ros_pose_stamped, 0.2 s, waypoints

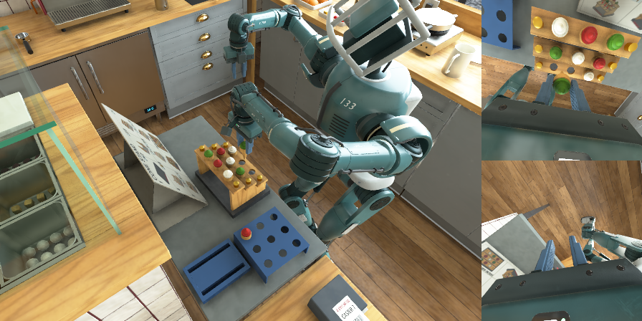R 332 -394 218, 1 0 -100, -100 -7 -1, 29. L 407 -7 216, 1 1 -100, 40 -92 0, 32. Base. Camera 574 653 966, -14 -62 -77, -97 24 -1
right_pose: {position: {x: 0.3319, y: -0.3937, z: 0.2181}, orientation: {x: -0.730, y: 0.683, z: -0.003, w: 0.004}}
right_gripper: {position: 0.0290}
left_pose: {position: {x: 0.4068, y: -0.0067, z: 0.2159}, orientation: {x: -0.979, y: -0.205, z: -0.003, w: 0.002}}
left_gripper: {position: 0.0324}
base: {forward: 0.0000, left: 0.0000, turn_left: 0.000}

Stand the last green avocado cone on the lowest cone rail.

right_pose: {position: {x: 0.3318, y: -0.3937, z: 0.2178}, orientation: {x: -0.730, y: 0.683, z: -0.003, w: 0.004}}
left_pose: {position: {x: 0.4063, y: -0.0382, z: 0.1929}, orientation: {x: -0.979, y: -0.204, z: -0.005, w: -0.001}}
left_gripper: {position: 0.0314}
base: {forward: 0.0001, left: 0.0000, turn_left: 0.000}
